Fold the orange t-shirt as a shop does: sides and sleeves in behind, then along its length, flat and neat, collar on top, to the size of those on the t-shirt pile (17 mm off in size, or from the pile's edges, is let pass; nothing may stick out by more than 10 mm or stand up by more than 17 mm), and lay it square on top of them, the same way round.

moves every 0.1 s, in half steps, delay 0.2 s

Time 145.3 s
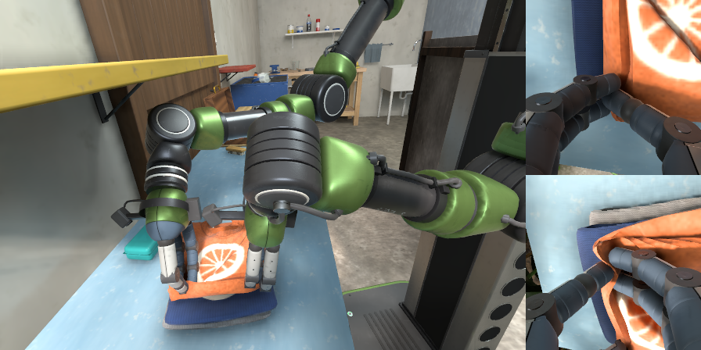C525 R466580326504598482496518598000t500492646i512505647m488505647e533525405 L495580327482598500496500600000t500500643i512497646m488492646e586550330

R499508482506500500500 L499506484
R499506484504500500500 L497504484
R499506486 L497504486
R499506486502500502500 L497504488
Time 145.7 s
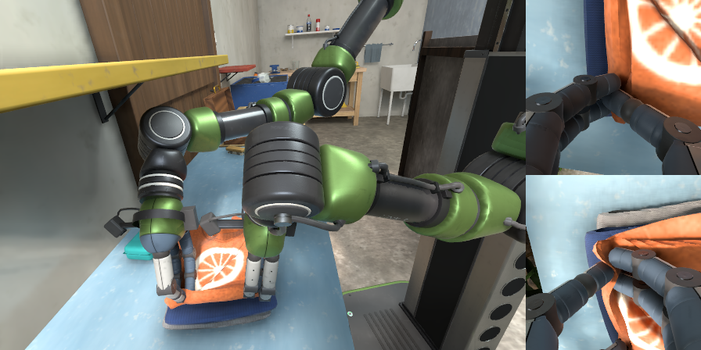C525 R465581323504599487496514599000t500492646i512505647m488505647e531521401 L494581324482598500496500600000t500500643i512497646m488492646e585550329

R499506488 L500502490
R502506492 L502502490
R502506494500500500500
L502502496
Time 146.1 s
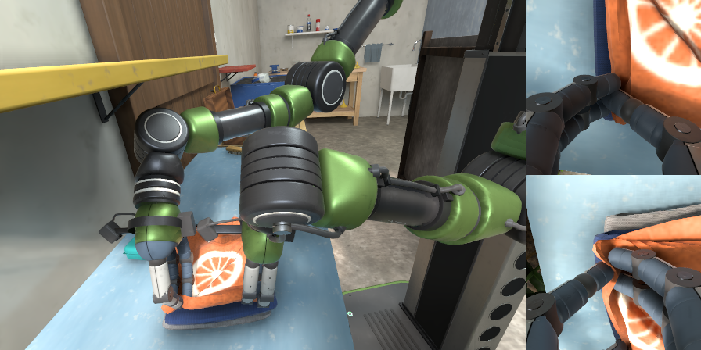C525 R465581321503599488496512599000t500492646i512505647m488505647e530519399 L494582322482598500496500600000t500500643i512497646m488492646e584550329

hold
hold
hold
hold
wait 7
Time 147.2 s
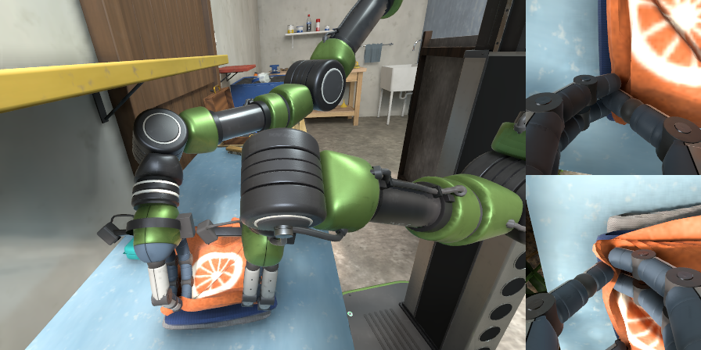C525 R465581321504599488496512599000t500492646i512505647m488505647e529518398 L494582322482598499496500600000t500500643i512497646m488492646e584550329

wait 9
R504504500 L502500500
R504502500 L502498500
R504500498 L502496500
R502498498 L502494498
R504496496 L502494496
R504496496 L502494494
R504496494 L502496494
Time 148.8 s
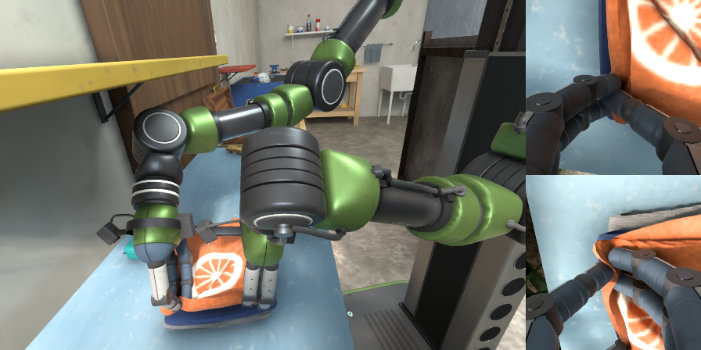C525 R465581320504599488496512599000t500492646i512505647m488505647e529518398 L494581321482598499496500600000t500500643i512497646m488492646e584550329

R504498494 L504496492
R504498492 L504498492
R504500492 L504498490
R504498490 L504498490
